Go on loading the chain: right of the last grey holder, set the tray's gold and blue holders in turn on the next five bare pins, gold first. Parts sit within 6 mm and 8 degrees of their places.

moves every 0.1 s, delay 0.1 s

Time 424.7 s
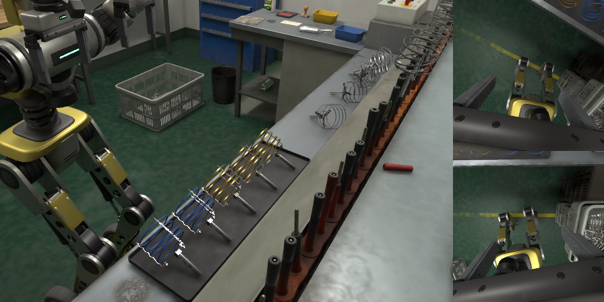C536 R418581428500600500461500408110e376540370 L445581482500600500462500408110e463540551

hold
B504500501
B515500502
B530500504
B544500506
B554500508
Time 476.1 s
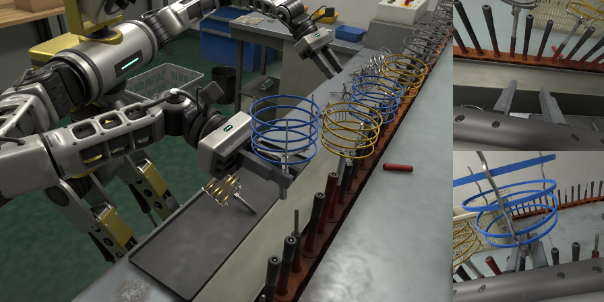C536 R528581342581514443442502418011e420579337 L580601478559563449433503426040e502565562

R508501494500500500500
hold
hold
hold
R500505500
R501510500
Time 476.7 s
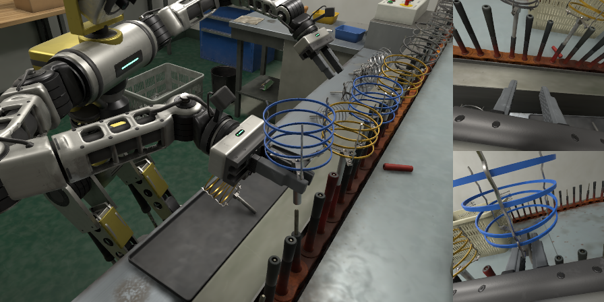C536 R531582340581513443442503418011e423579337 L580601478559563449433503426040e502565562

R501512500
R501511500
R501507500
hold
hold
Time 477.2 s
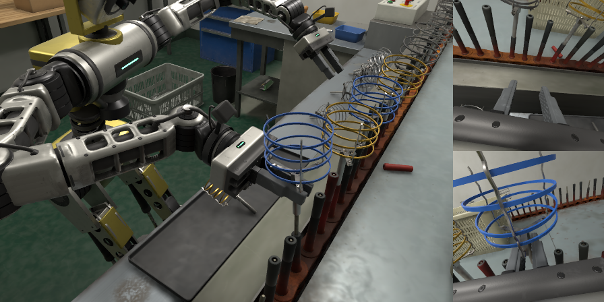C536 R531587340581513443442503418011e423581337 L580601478559563449433503426040e502565562

hold
R502514499
R503528499e503507500
R503530499e505506501
R502520499
R501510499
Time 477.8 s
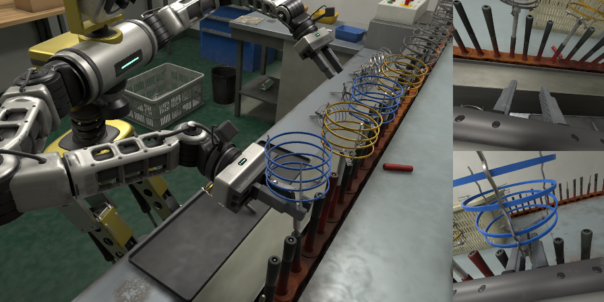C536 R533596340581513443442503418011e424583337 L580601478559563449433503426040e502564562

hold
hold
R500501500
R500501500500500500510
R500501500500500500508
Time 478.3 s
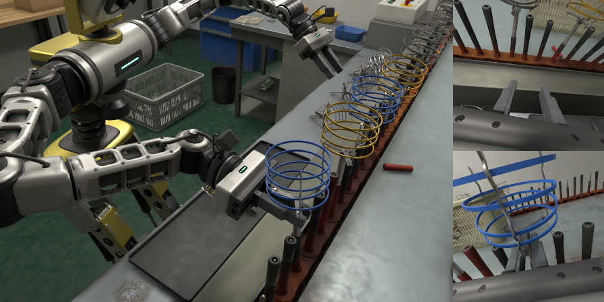C536 R533598339581513443443503418014e424584337 L580601478559563449433503426040e502564562

R498500501
R491500506
R484500511500501500500
R478500514500506500500
R475500515500511500500
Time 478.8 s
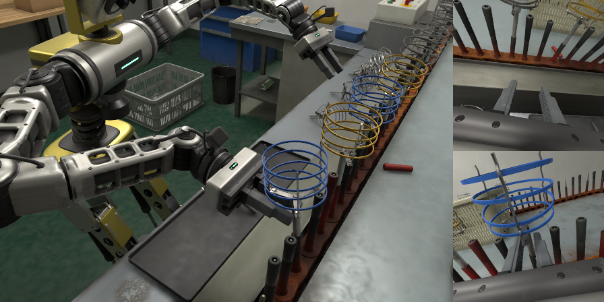C536 R528598342580513442441503419019e422585337 L580601478559563449433503426040e502564562

R476500514500514500500
R478500512500515500521e520497504
R482500509500512500500
R487499507500508500500
R493500504
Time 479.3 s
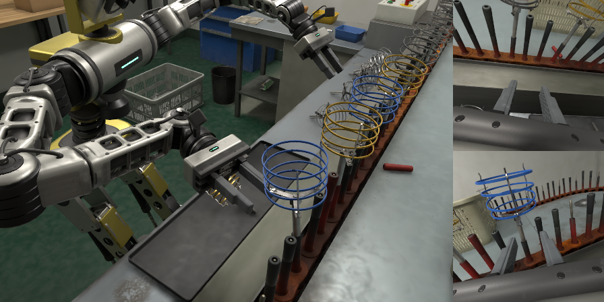C536 R516598349566513426425503434040e429584338 L580601478559563449433503426040e502564562

hold
hold
R500500500
R499501501499500501500
R498509507498500506500
R497518515497498513500
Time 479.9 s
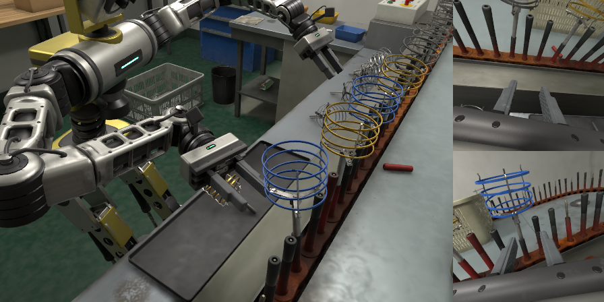C536 R515599350564514424423501436040e430584339 L580601478559563449433503426040e502564562

R497522519494495525500
R499521520491493535500e517489506
R500519519490490539500e516483507
R501517517491487539500
R501516516492485539500
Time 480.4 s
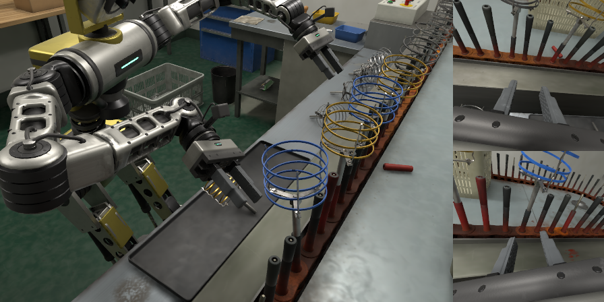C536 R514610360559537428445453431040e438581342 L580602478559563449433503426040e502564562

R501514517492482538500
R501515518493480537500
R501514518494478536500
R501514518495476534500e509489506
R501514518496474533500e509488507
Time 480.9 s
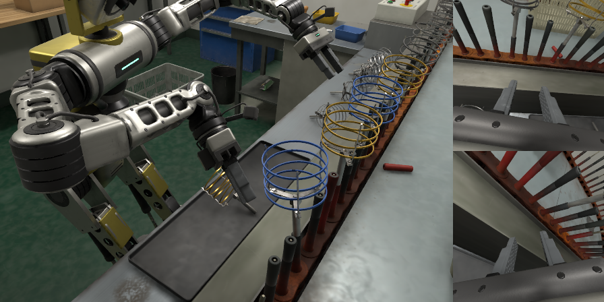C536 R514618369548565441515428433040e443575345 L580601478559563449433503426040e502565562

R501514518497472532500
R501513518499471531500
R501513519500469529500
R501513519501468527500
R501513519502466526500
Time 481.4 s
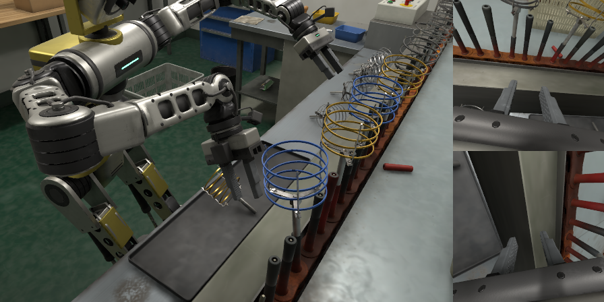C536 R515625379531586459580453463040e448571349 L580601478559563449433503426040e502565562

R501512519504465524500
R501511519506464522500
R501511519507463521500e510504506
R501511519508462519500e511504507
R501511519510462516500
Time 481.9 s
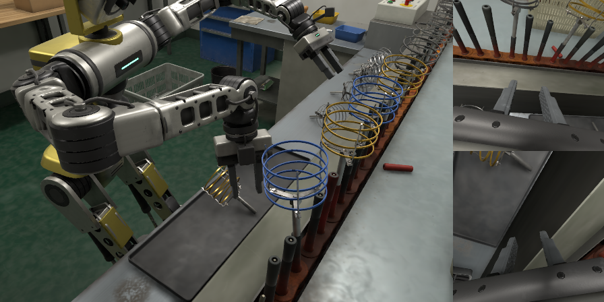C536 R515631389510598482597494523040e454573352 L580601478559563449433503426040e502565562

R501511520512462514500
R502513523513462513500
R504517530513467510500
R505522537511474506500
R506524539506485503500e522514521
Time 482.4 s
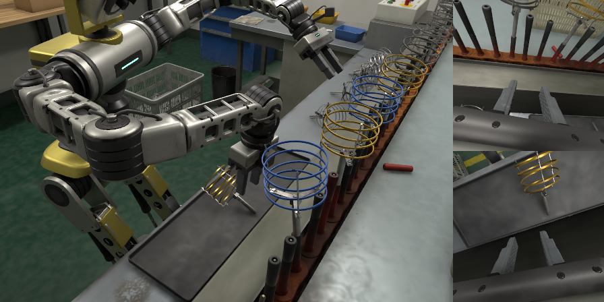C536 R516639403491599505563502578040e461580357 L580601478559563449433503426040e502565562

R505524536e518510520
R502520527e513508515 Le500501500
R500514517
R500506508
hold
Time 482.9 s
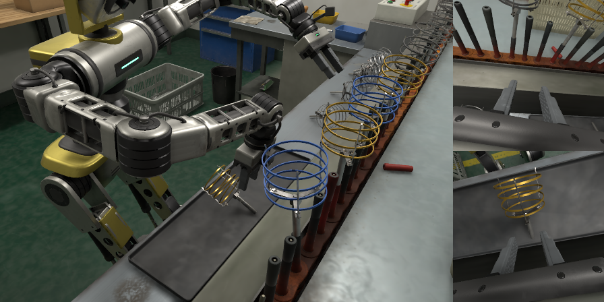C536 R517649418489599507556501583040e470585366 L580601478559563449433503426040e502564562

R500500500
hold
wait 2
R499517501
R497534503500500500496
R496544504
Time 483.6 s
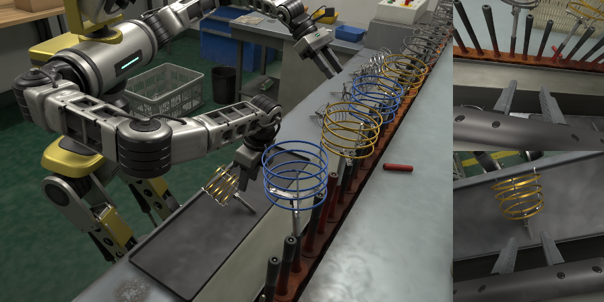C536 R517652418489599507556500583040e470587366 L580601478559563449433503426040e502564562

R496543504501501499493e502519504
R496532503e500514502
R498516501500500500500
R500505500
R500502500
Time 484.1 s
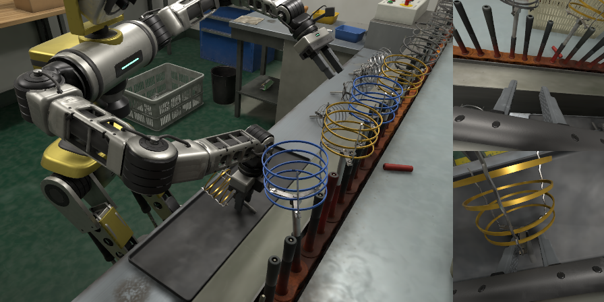C536 R515670420489599508557500582032e470596368 L580601478559563449433503426040e502564562

hold
R500500500500500500468
R500500500
hold
hold
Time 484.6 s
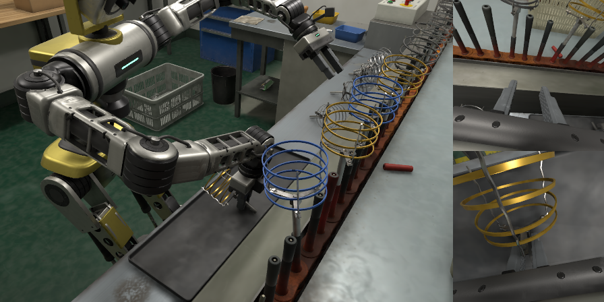C536 R515670420489599508557500582011e470597368 L580601478559563449433503426040e502565562

hold
hold
R500487500
R499472499
R497457497
R494448495500502500500e494472489
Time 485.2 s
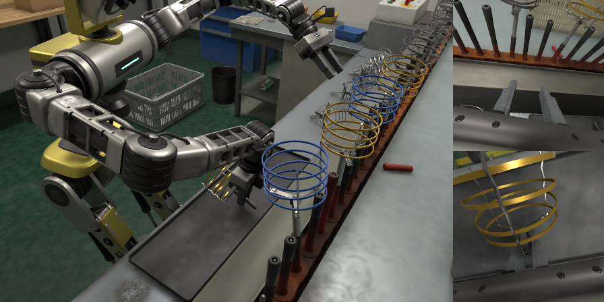C536 R515665419489599507557500582011e470594367 L580601478559563449433503426040e502565562

R493445493498507498500e491469488
R491446490495513497500e488467488
R490449486493522494500
R489452483492529492500
R488455481492534489500
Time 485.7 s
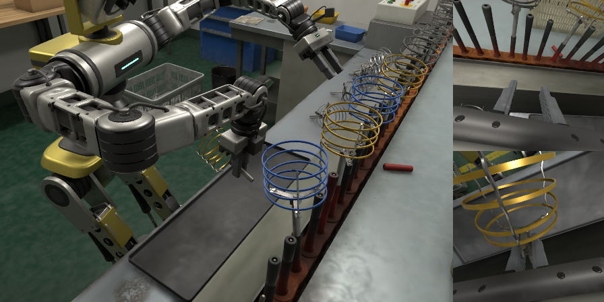C536 R511637415496600503572501570011e464578360 L580601478559563449433503426040e502565562

R488460480492536488500
R488462479493537486500e477472490
R487463477495537484500e474474490
R485465475497537483500e471479488
R485466473499536482500e470484488
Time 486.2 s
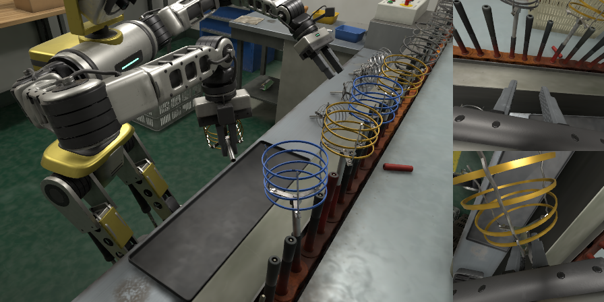C536 R505615403518597485598483512011e452563354 L580601478559563449433503426040e502565562

R486467471500535480500e468487488
R486468469501534479500
R486470467503533478500
R486472465504533476500
R487474463505532475500
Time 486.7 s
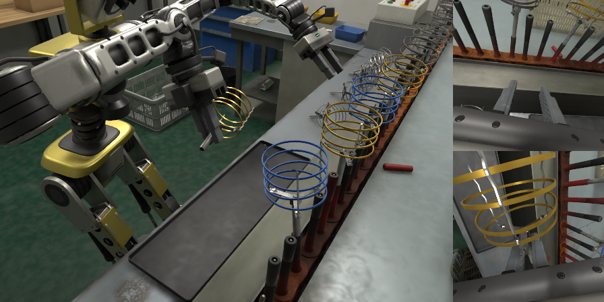C536 R497597387539587468573450453011e434557346 L580601478559563449433503426040e502565562

R488475462507530474500
R490477460508528473500
R491480458509527472500
R494482457510526471500
R497484456511524470500
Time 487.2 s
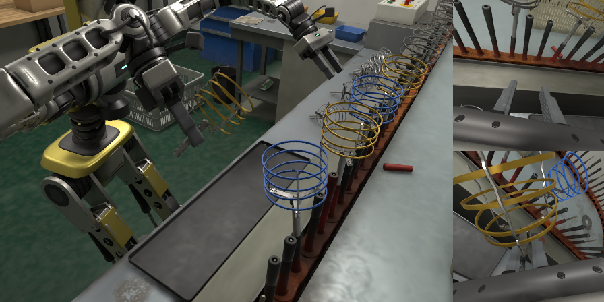C536 R491584366556569453507440421011e414565339 L580601478559563449433503426040e502565562

R500487455512522468500
R503489454512520468500
R508492452512518469500
R513495451512515471500
R518499450510511477500
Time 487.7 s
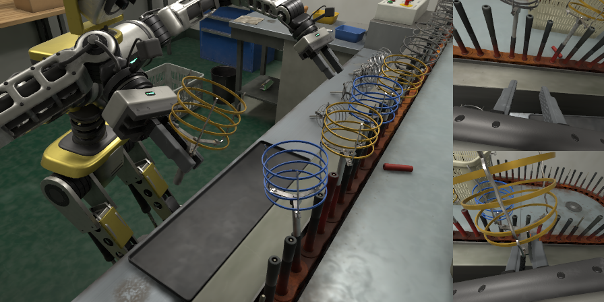C536 R492578341567545441447474419011e398578337 L580601478559563449433503426040e502565562

R523502450507507484500
R528505452503503491500e507499499
R532508455e515493498
R533509461500500499500
R532509467
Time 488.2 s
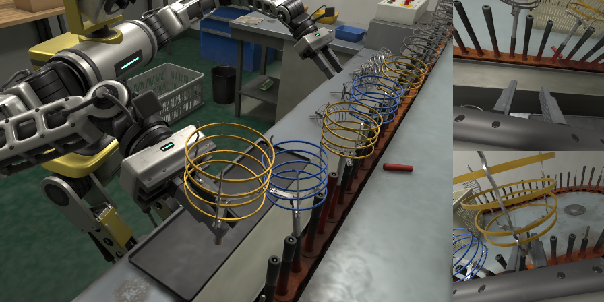C536 R506579315570534438434499425011e399580337 L580601478559563449433503426040e502564562

R526508477
R518505485
R510502494
R504501499
hold
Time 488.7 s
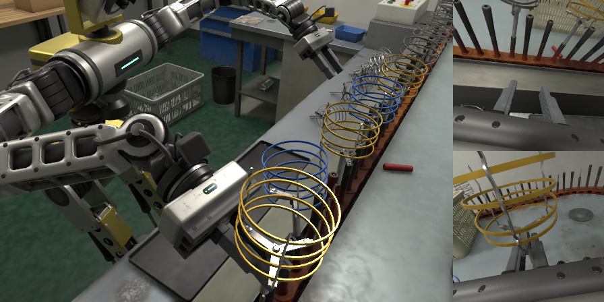C536 R517583303570534437434499425011e408578336 L580601478559563449433503426040e502564562

hold
R500504501501500501500
R499508501503500501500
R499509500
R499508500
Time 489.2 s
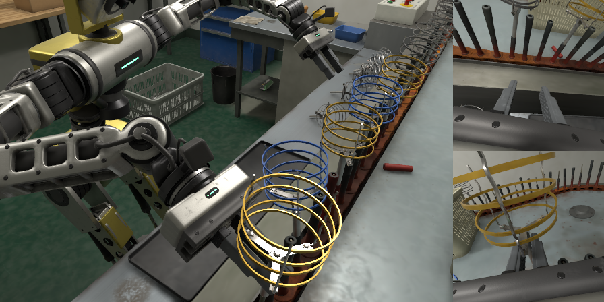C536 R517585303570536438434500425011e408578336 L580601478559563449433503426040e502564562

R499508501
R499506501
R500504500
R500501500
hold
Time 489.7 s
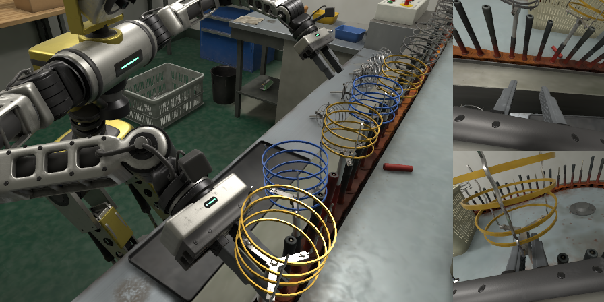C536 R517588303570536438434500425011e407579336 L580601478559563449433503426040e502564562

hold
hold
R499515501
R497529502
R497529502
R498519502
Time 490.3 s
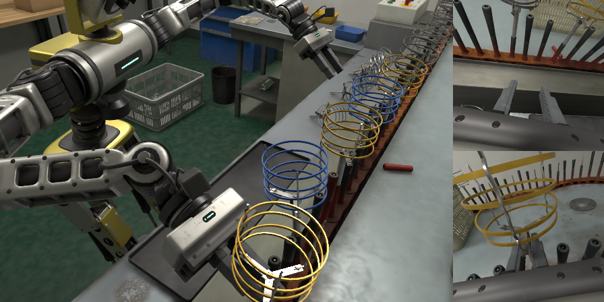C536 R516596304570536438434500425011e406581336 L580601478559563449433503426040e502564562

R499510501
hold
hold
R500501500500500500510
R500501500500500500508
hold
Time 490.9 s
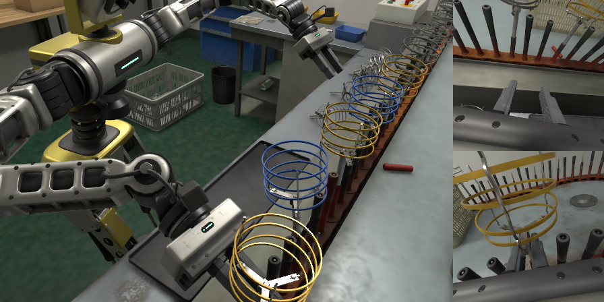C536 R516599304570536438434500425013e405582336 L580601478559563449433503426040e502564562

R500500500
R496500503
R490500509
R482499517
R474499524
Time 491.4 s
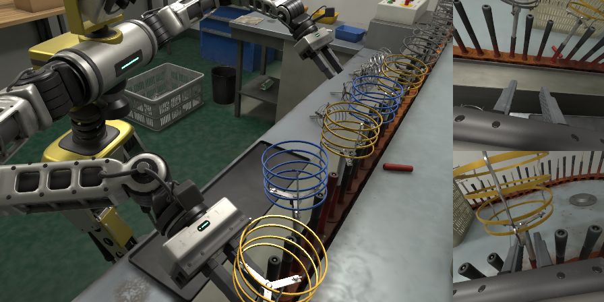C536 R514600306570536438434500425019e403583336 L580601478559563449433503426040e502564562

R468499529500500500521
R466500530
R466501530
R468500529
R472500525
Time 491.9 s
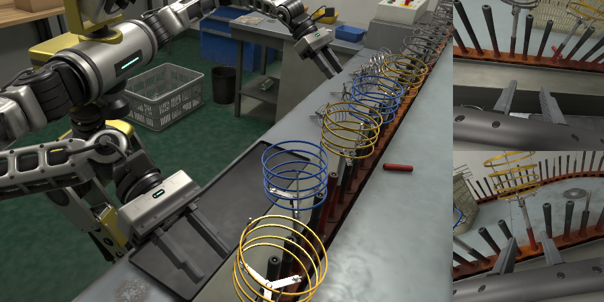C536 R497600321570536438434500425040e388586339 L580601478559563449433503426040e502564562

R480501519e483508508
R489501511e490507505
R496500504
hold
R500501500
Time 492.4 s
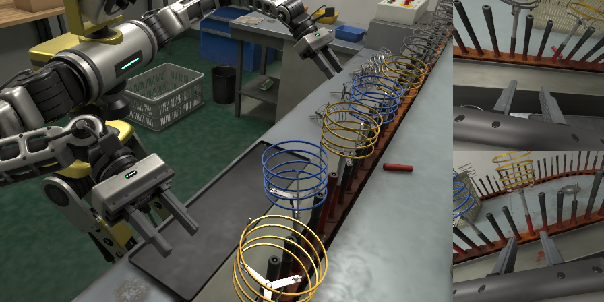C536 R488599329570536438434500425040e381589342 L580601478559563449433503426040e502565562

hold
hold
hold
hold
hold
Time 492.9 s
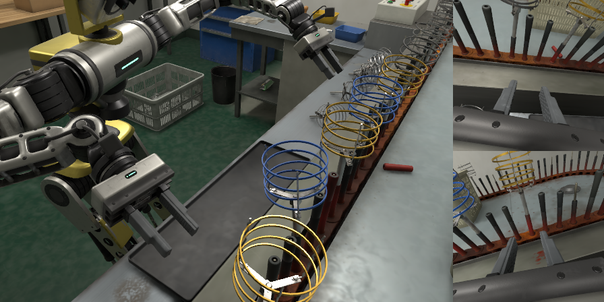C536 R488600329570536438434500425040e381589342 L580601478559563449433503426040e502565562

hold
hold
hold
hold
hold
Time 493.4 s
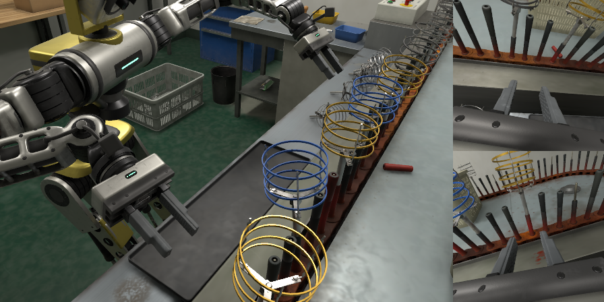C536 R488600329570536438434500425040e381589342 L580601478559563449433503426040e502565562

done
